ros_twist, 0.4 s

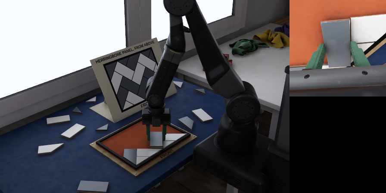R 336 150 41, 0 0 -100, -71 -70 0, 50. Base. Camera -539 1053 903, 63 -61 -47, -70 -72 -1

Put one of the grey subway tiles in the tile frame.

twist: {linear: {x: -0.003, y: -0.001, z: -0.013}, angular: {x: 0.00, y: 0.00, z: 0.00}}
gripper: {position: 0.060}
cmd_vel: {linear: {x: 0.000, y: 0.000}, angular: {z: 0.000}}
